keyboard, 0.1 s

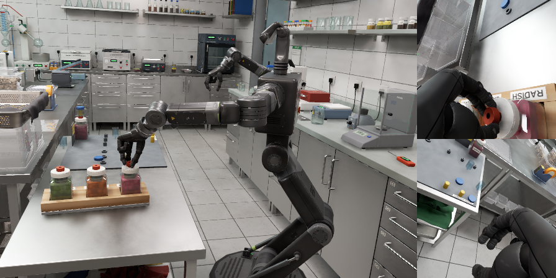R 43 282 2132, 0 100 0, -100 0 5, 30, tips 15 25 125, 24 69 126, 6 69 125, -10 40 66, -21 39 60. L -257 435 1238, -19 97 -14, 74 5 -67, 16, tips 14 -29 124, 24 -61 126, 6 -59 125, -10 -43 56, -22 -42 51. Base. Camera 585, 1 26 96, 100 -5 0

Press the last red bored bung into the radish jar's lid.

L> d1 f1 w1 k1 j1 x15
